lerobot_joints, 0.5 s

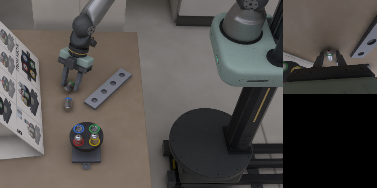R joints 20 68 51 84 -50 33 -19, 673 193 17, 21 36 -91, -86 51 0, 39. Torso joints 582. Camera 614 1301 1273, -11 -64 -76, -99 7 9
{"j1.pos": 19.8, "j2.pos": 68.4, "j3.pos": 51.0, "j4.pos": 84.2, "j5.pos": -49.9, "j6.pos": 33.1, "j7.pos": -19.1, "grip.pos": 36, "t1.pos": 582.4}

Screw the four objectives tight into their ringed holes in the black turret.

{"j1.pos": 20.1, "j2.pos": 67.3, "j3.pos": 51.5, "j4.pos": 84.6, "j5.pos": -49.5, "j6.pos": 33.7, "j7.pos": -19.6, "grip.pos": 12, "t1.pos": 582.4}
